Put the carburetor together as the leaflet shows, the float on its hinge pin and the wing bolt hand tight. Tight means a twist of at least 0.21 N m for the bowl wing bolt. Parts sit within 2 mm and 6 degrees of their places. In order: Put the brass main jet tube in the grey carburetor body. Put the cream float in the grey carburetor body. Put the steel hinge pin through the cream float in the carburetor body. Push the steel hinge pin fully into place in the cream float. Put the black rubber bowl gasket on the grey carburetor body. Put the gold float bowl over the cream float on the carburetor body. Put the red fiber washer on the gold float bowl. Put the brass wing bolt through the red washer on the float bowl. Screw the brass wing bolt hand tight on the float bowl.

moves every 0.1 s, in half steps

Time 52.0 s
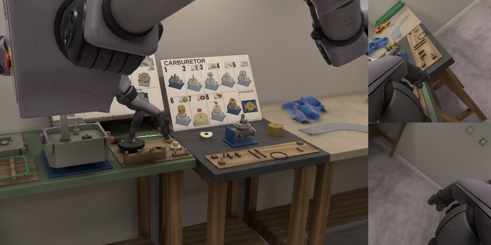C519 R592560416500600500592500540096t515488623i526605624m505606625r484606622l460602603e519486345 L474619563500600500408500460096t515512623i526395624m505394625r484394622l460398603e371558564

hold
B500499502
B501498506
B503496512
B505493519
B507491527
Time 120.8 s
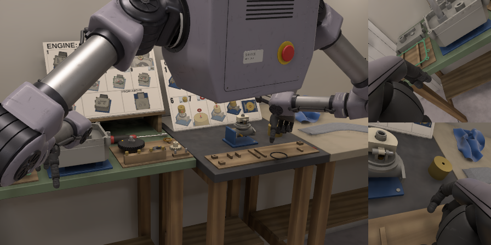C519 R582637608489599494537509592038t515510616i524583617m505544574r489540566l473537560e635578528 L418619495500600500556500417096t515512623i526395624m505394625r484394622l460398603e437559394

R521512439511516478500
R514520466506510487500
R506526485
R502520498
hold
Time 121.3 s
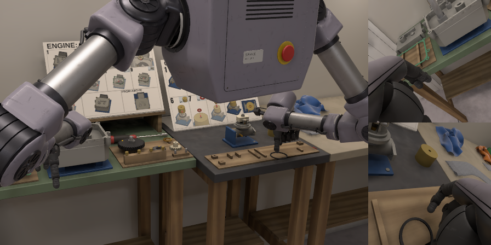C519 R586641600499600501545500589038t515510616i524583617m505544574r489540566l473537560e625587512 L418619495500600500556500417096t515512623i526395624m505394625r484394622l460398603e437559394

hold
hold
R502510500
R502520500498500498500
R502524500
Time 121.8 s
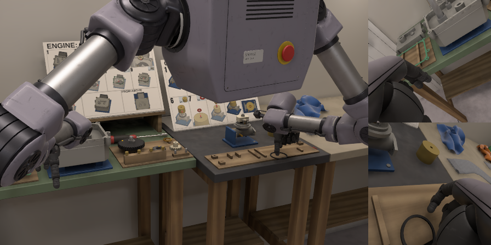C519 R586644600500600500545500589038t515510616i524583617m505544574r489540566l473537560e624588512 L418619495500600500556500417096t515512623i526395624m505394625r484394622l460398603e437559394

R500520500
R502516500
R500514500t500501499i500499500
R500510502t500504500i500496500m500500499r500500499l500500499
R500508500t500501498i500498498m500499500r500500501
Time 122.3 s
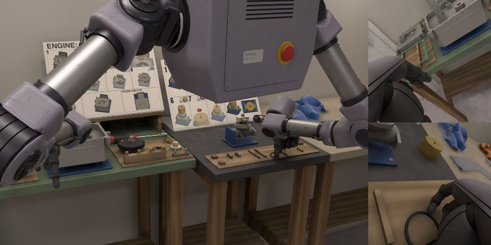C519 R586647600500600500545500589035t515512615i524582616m505544574r489540566l473537559e622590511 L418619495500600500556500417096t515512623i526395624m505394625r484394622l460398603e437559394

Rt500501500i500499500r500500501
R500506498t500503500i500497500m500500498r500500498l500500499
R500506498t500503499i500496499m500500497l500500497
Rt500503499i500496499m500500497r500500497
Rm500500497r500500497l500500498
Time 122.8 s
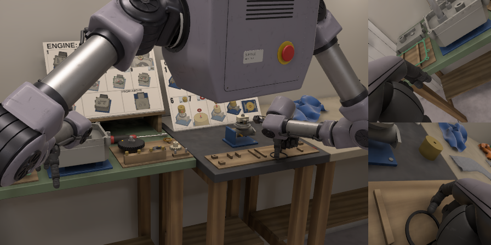C519 R586648600500600500545500589033t515513614i524581615m505543571r489540563l473537556e621590510 L418619495500600500556500417096t515512623i526395624m505394625r484394622l460398603e437559394

Rm500500497r500500497l500501498
Rm500500497r500500497
Rt500503499m500500497r500501498l500501498
hold
R500502498
R500496498
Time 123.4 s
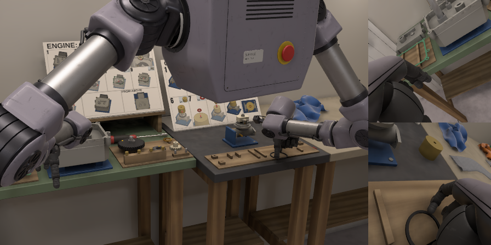C519 R586648600500600500545500589032t515514613i524580615m505543567r488541560l473539554e621590511 L418619495500600500556500417096t515512623i526395624m505394625r484394622l460398603e437559394

R500484498i500496499m500501500r500501499
R500470498
R500462500
R500466500
R500478500
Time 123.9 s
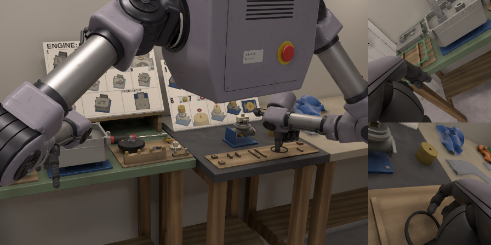C519 R586641600500600500545500589033t515514613i524579614m505544567r488542559l473539554e626587513 L418619495500600500556500417096t515512623i526395624m505394625r484394622l460398603e436559394

hold
hold
hold
R488486514500496500500
R473470530500492500500
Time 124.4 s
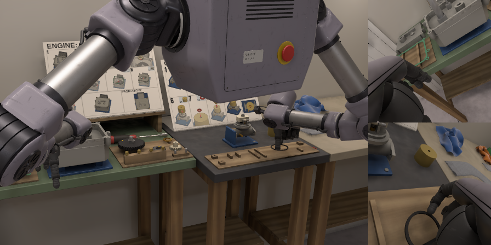C519 R585639601500600500544500590033t515514613i524579614m505544567r488542559l473539554e626587514 L418619495500600500556500417096t515512623i526395624m505394625r484394622l460398603e437559394

R455452546500486502500
R446444555500482502500
R441440560500480502500
R439438562502480502500
R439436562502480502500
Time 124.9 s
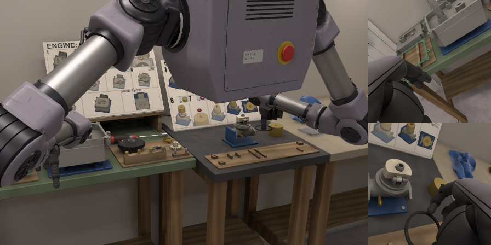C519 R572625615499600500530500595033t515514613i524579614m505544567r488542559l473539554e617594529 L418619495500600500556500417096t515512623i526395624m505394625r484394622l460398603e437559394

R439438562500480502500
R445456563500482502500
R454478564500484502500
R467504561502486500500
R478522551502490500500
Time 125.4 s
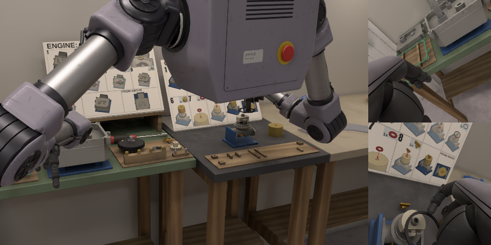C519 R559616631498600500515500599033t515514613i524579614m505544567r488542559l473539554e601599545 L418619495500600500556500417096t515512623i526395624m505394625r484394622l460398603e437559394

R490532530502494500500
R496528513
R500518502
R500508500500500502500
hold
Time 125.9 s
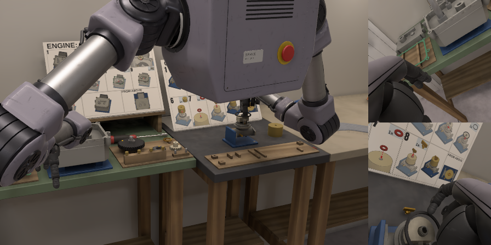C519 R558622635497600501512500599033t515514613i524579614m505544567r488542559l473539554e598600545 L418619495500600500556500417096t515512623i526395624m505394625r484394622l460398603e437559394

hold
R500506500
R500512502
R500520500498500500500
R500524500
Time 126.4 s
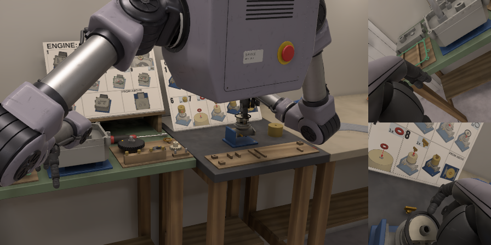C519 R558624635497600500512500599033t515514613i524579614m505544567r488542559l473539554e598600544 L418619495500600500556500417096t515512623i526395624m505394625r484394622l460398603e437559394

R500524500
R502522500
R500518500
R500512500
R500506500
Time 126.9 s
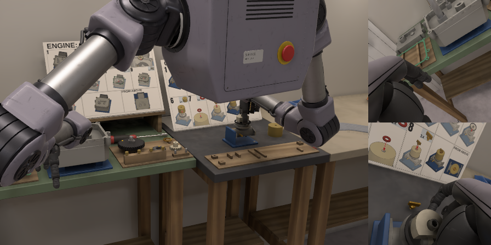C519 R558629635497600500512501599033t515514613i524579614m505544567r488542559l473539554e597601543 L418619495500600500556500417096t515512623i526395624m505394625r484394622l460398603e437559394

hold
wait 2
Rt500502500i500499500
Rt499500500i500499500
Rt500499501i500501501
Rt500499502i500501502
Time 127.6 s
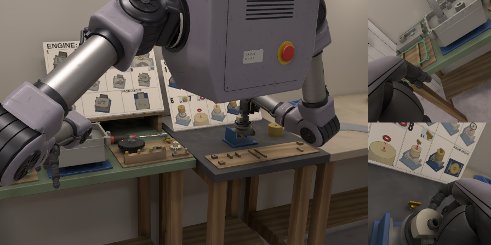C519 R558629635497600500512501599033t514514614i524579615m505544567r488542559l473539554e597601542 L418619495500600500556500417096t515512623i526395624m505394625r484394622l460398603e437559394

Rt500497504i500503504m500500502r500499502l500500501
Rt500497503i500504504m500499504r500499504l500499503
Rt500497502i500503502m500499505r500499505l500499504
Rt501498501m500500505r500499504l500499504
Rr500499503
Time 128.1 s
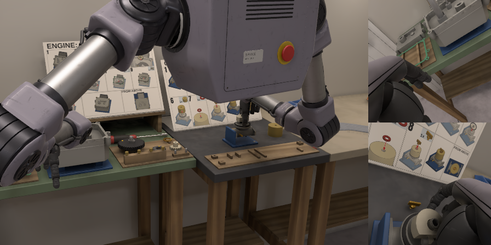C519 R558629635497600500512501599039t515509618i524584619m505543572r489541564l473538558e597601542 L418619495500600500556500417096t515512623i526395624m505394625r484394622l460398603e437559394

Rl500500502
Rt500499500m500500501r500500501
Rr500500501
hold
R500490500
R500468500
R507450505t500497503i500503504
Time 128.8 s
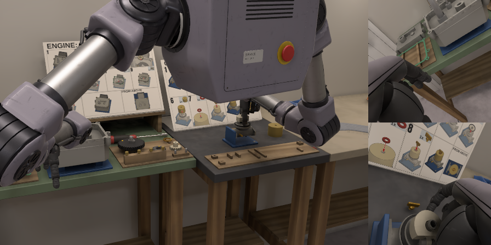C519 R558626635497600500512501599040t515508618i524584619m505544574r489540566l473538560e598600543 L418619495500600500556500417096t515512623i526395624m505394625r484394622l460398603e437559394

R518442512
R541456525500500498500t500498503i500502503
R568486542
R585514552500500498500
R592526555500500498500
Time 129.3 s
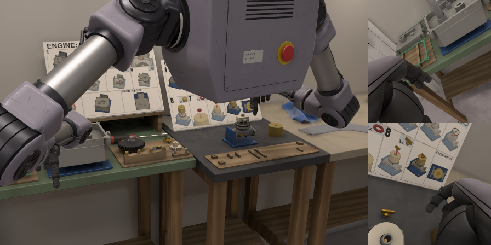C519 R571619643498600500512501599045t515506622i524587623m505544574r489540566l473538560e616588553 L418619496500600500556500417096t515512623i526395624m505394625r484394622l460398603e436559394

R590530555
R592532555502500498500
R579532549502500498500
R561534537
R539534525
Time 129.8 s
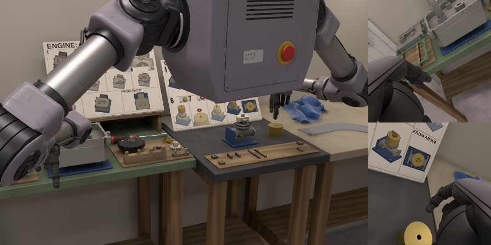C519 R591627656500600499512501599045t515505622i524587623m505544574r489540566l473538560e627576558 L418619495500600500556500417096t515512623i526395624m505394625r484394622l460398603e437559394

R520532512
R506526503
R500514500
hold
hold
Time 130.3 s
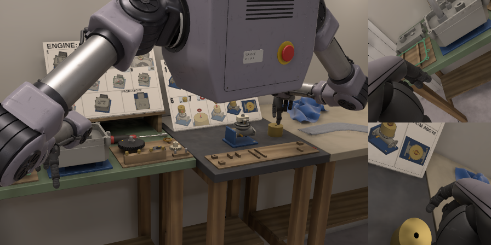C519 R594632658500600500512500599045t515505622i524587623m505544574r489540566l473538560e625578558 L418619495500600500556500417096t515512623i526395624m505394625r484394622l460398603e437559394

hold
R500520500
R500540500
R500548500
R500538500502500498500
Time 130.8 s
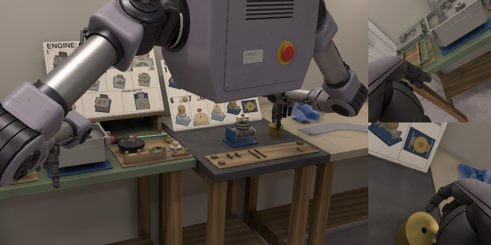C519 R594640658500600500512500599045t515505622i524587623m505544574r489540566l473538560e621582556 L418619495500600500556500417096t515512623i526395624m505394625r484394622l460398603e437559394

R500528502
R500524500
R500514500
hold
R500500500
Rt500501498i500499498
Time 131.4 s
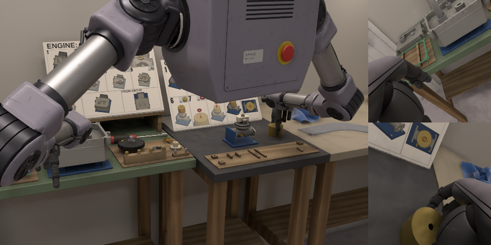C519 R594644658501600501512499599045t515506622i524587623m505544574r489540566l473538560e617586556 L418619495500600500556500417096t515512623i526395624m505394625r484394622l460398603e437559394

Rt500505493i500495493
hold
Rt500505493i500496493
Rt500505493i500496493
Rt500502500i500499500
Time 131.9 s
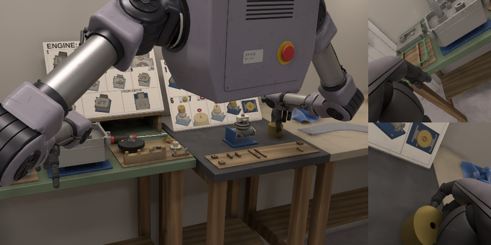C519 R594644658501600501512499599035t515513611i524582612m505544574r489540566l473538560e617586555 L418619495500600500556500417096t515512623i526395624m505394625r484394622l460398603e437559394

Rt500503503i499495503m500500498r500500498l500500499
Rt500505503i499493502m500500497r500500497l500500497
Rm500500497r500500497
Rt501506498i499494498m500500497r500500497l500500497
Rm500500497r500500497
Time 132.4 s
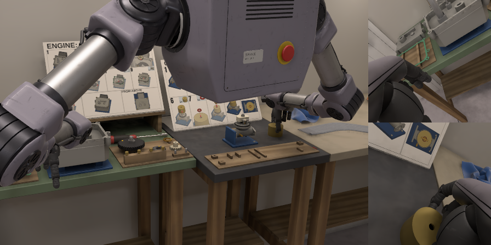C519 R594644658501600500512499599035t515512614i524581616m505544570r489540562l473538556e617586555 L418619495500600500556500417096t515512623i526395624m505394625r484394622l460398603e437559394

Rt501506499m500500497r500500497l500500498
Rm500500497r500500497l500500498
R500492500
R500484500m500500497r500501497l500501498
R502472502
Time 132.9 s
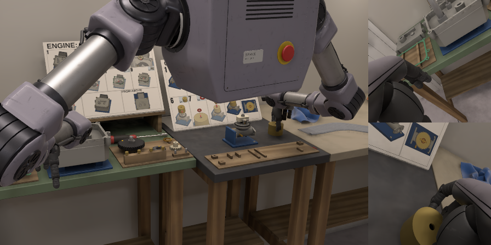C519 R594642658501600501512499599035t515512614i524581615m505544565r488541557l473538553e618585556 L418619495500600500556500417096t515512623i526395624m505394625r484394622l460398603e437559394

R500466500m500500497l500501498
R500464500m500501498r500501499
R498470500
R500482500r500502499l500501499
hold
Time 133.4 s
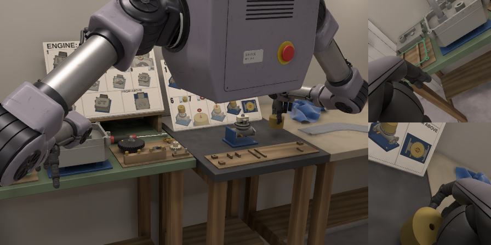C519 R594635658501600501512499599036t515512614i524581615m505545563r488543556l472539551e623580557 L418619495500600500556500417096t515512623i526395624m505394625r484394622l460398603e437559394

hold
hold
R485486494
R468468484
R450452474
R439442467
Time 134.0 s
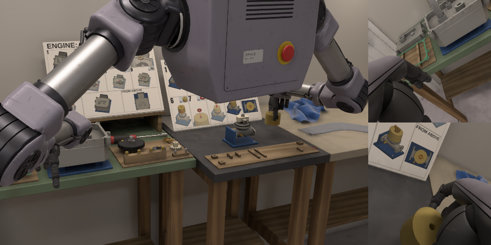C519 R588629655501600501512499599036t515512614i524581615m505545563r488543555l472540551e623580556 L418619495500600500556500417096t515512623i526395624m505394625r484394622l460398603e437559394

R433434464
R431432464498500500500
R429430463
R429438463
R430454460
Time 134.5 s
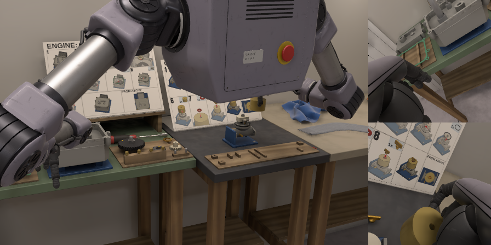C519 R571612645501600501512499599036t515512614i524581615m505545563r488543555l472540551e616586557 L418619495500600500556500417096t515512623i526395624m505394625r484394622l460398603e437559394

R434474458
R444500459
R457520463
R475530477
R489526491
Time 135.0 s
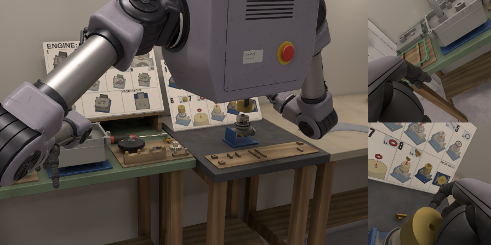C519 R558613636501600500512500599036t515512614i524581615m505545563r488543555l472540551e597598550 L418619495500600500556500417096t515512623i526395624m505394625r484394622l460398603e437559394

R498516498
hold
hold
hold
R498506500
R498514500
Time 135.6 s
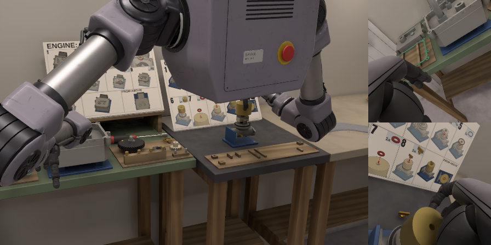C519 R558615636501600500512500599036t515512614i524581615m505545563r488543555l472540551e596599548 L418619495500600500556500417096t515512623i526395624m505394625r484394622l460398603e437559394

R498522498500500498500
R500524498
R500526500
R500526500
R500524500
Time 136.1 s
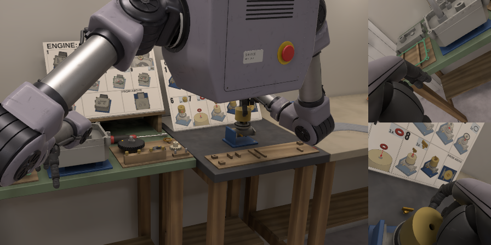C519 R557621635502600500512500599036t515512614i524581615m505545563r488543555l472540551e594601545 L418619495500600500556500417096t515512623i526395624m505394625r484394622l460398603e437559394

R500520500
R500516500
R500512500t502506499
R500506500
hold
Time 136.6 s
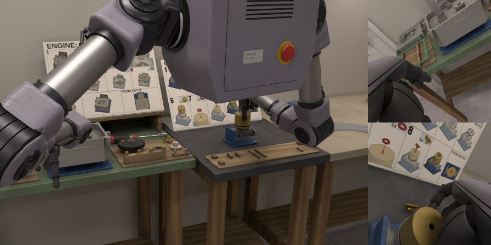C519 R557625635502600500512500599036t516512614i524581615m505545563r488543555l472540551e594602544 L418619495500600500556500417096t515512623i526395624m505394625r484394622l460398603e437559394

hold
R500500500t501503500i500497500
Rt499500500i500499500
Rt500499501i500500501
Rt500499502i500501502
Rt500499502i500501502
Rt500500502i500501502
Rt500497506i500504506
Rt500497505m500499503r500499502l500499502
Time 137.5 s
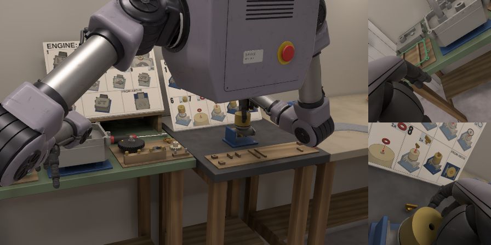C519 R557625635502600500512500599043t515508620i524586622m505545563r488543555l472540551e594602544 L418619495500600500556500417096t515512623i526395624m505394625r484394622l460398603e437559394

Rm500500506r500499505l500499504
Rt500498501i500501501m500500506r500499505l500498506
Rm500500506r500499505l500499505
Rt500499500m500499505r500499505l500499504
Rm500499504r500499504
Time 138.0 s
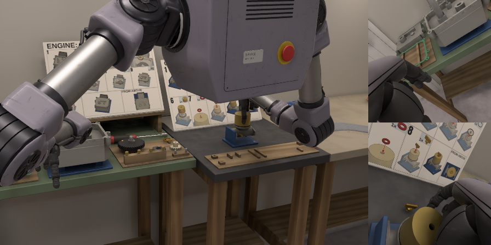C519 R557625635502600500512500599045t515505622i524588623m505543573r489541564l473537558e594602544 L418619495500600500556500417096t515512623i526395624m505394625r484394622l460398603e437559394

Rm500500502r500499503
Rl500500501
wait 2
R500484500
R500466500
R500454500
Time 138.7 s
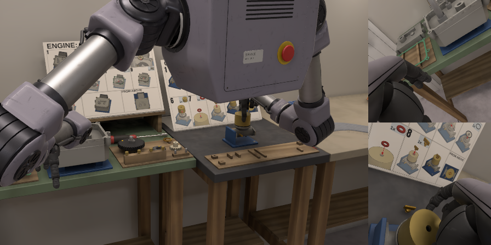C519 R557622635501600500512500599045t515505622i524588623m505544574r489540566l473537559e594601545 L418619495500600500556500417096t515512623i526395624m505394625r484394622l460398603e437559394

R500450500
R500458500
R500468500
R500484500
hold
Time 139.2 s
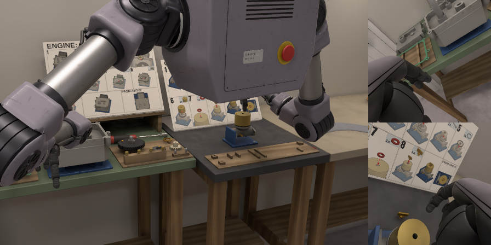C519 R557613635502600500512500599045t515505622i524588623m505544574r489540566l473537559e595599549 L418619495500600500556500417096t515512623i526395624m505394625r484394622l460398603e437559394

hold
hold
B496499499
B485496496
B470491492
B456488488
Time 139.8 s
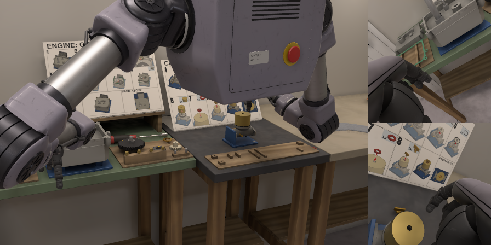C519 R563613631501600500513500599045t515505622i524588623m505544574r489540566l473537559e600599545 L422619493500600500555500416096t515512623i526395624m505394625r484394622l460398603e440559391

B448486486
B445485485
B449486486
B459488489
B475493493
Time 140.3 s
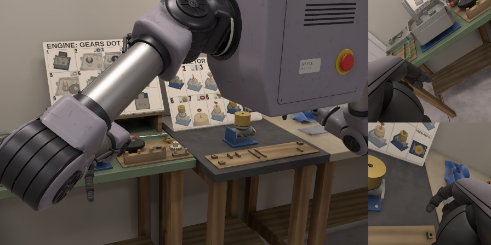C519 R591613611502600500518500598045t515505622i524588623m505544574r489540566l473537559e623599524 L444619480500600500551500414096t515512623i526395624m505394625r484394622l460398603e456559378

hold
hold
hold
hold
hold
